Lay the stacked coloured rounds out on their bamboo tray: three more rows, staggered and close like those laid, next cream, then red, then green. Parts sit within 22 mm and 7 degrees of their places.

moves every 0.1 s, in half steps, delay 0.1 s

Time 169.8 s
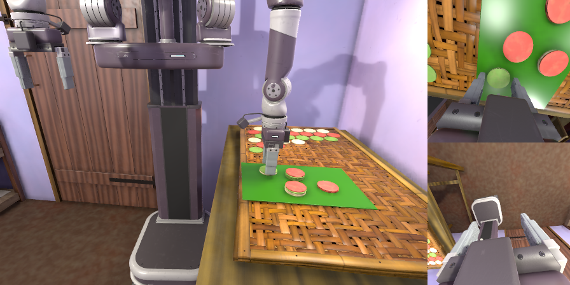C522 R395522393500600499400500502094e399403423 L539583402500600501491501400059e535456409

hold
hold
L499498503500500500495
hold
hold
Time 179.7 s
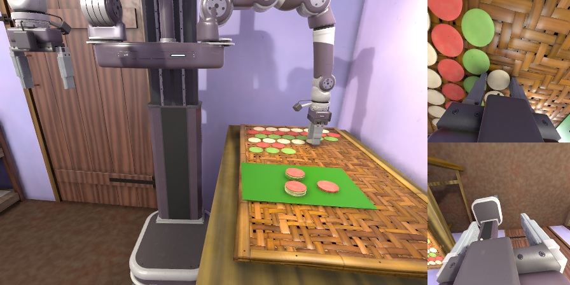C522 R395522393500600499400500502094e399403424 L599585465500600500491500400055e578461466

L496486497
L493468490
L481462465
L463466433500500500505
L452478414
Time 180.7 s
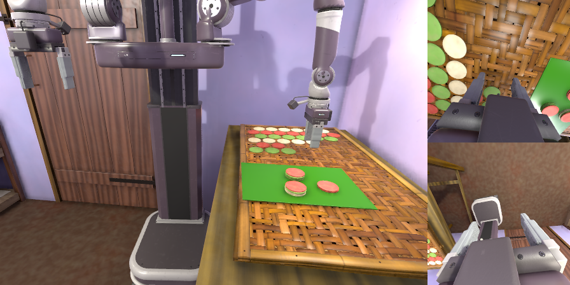C522 R395522393500600499400500502094e399403424 L583577437500600500491500400060e571450441

L447496404
L447496404
L447496404
L447496404
L447498404
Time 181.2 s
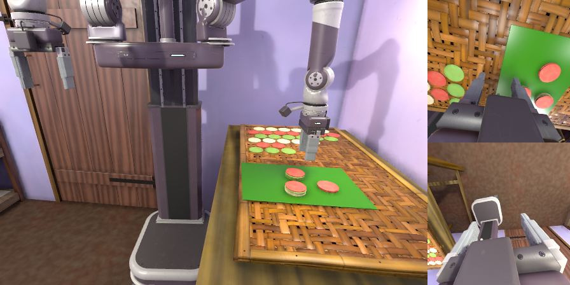C522 R395522393500600499400500502094e399403424 L569576410500600501491501400060e559450418

L447498404498500501500
L445498404
L449498407
L459504424
L470512448
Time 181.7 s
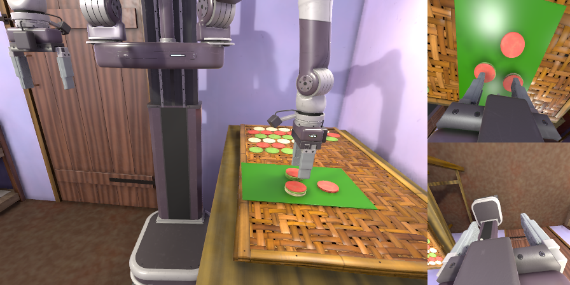C522 R395522393500600499400500502094e399403424 L555576384500600501491501400060e543452401

L483512470
L493510490
L498506501
hold
hold
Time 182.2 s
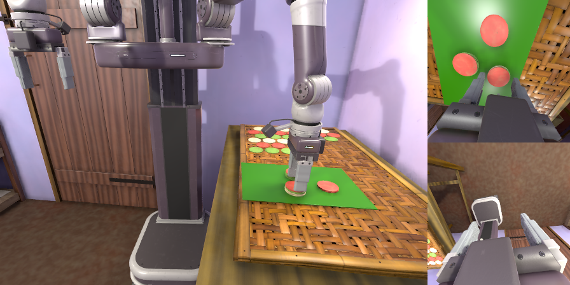C522 R395522393500600499400500502094e399403424 L551579377500600501491501400060e539456398

L498498501
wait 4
L498500501
L498508501
L499514503
L499512503
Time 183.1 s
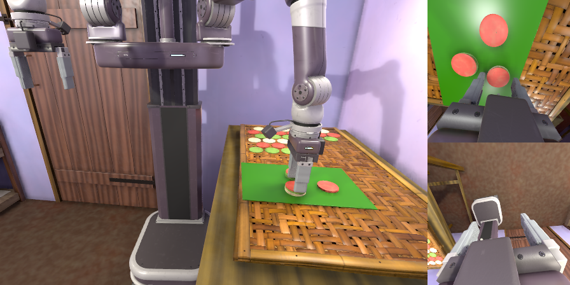C522 R395522393500600499400500502094e399403424 L551580376500600500491500400060e539457397

L499506503
hold
hold
L498498501500500500494
hold
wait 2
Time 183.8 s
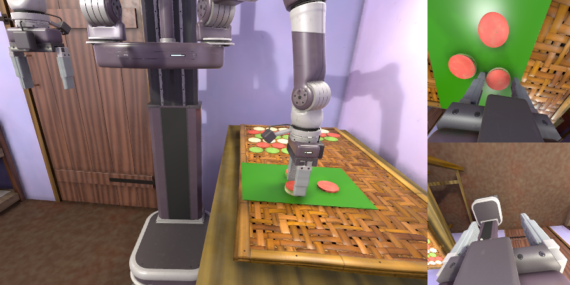C522 R395522393500600499400500502094e399403424 L551582376500600501491501400060e539459397

hold
hold
L499496503500500500496
hold
hold
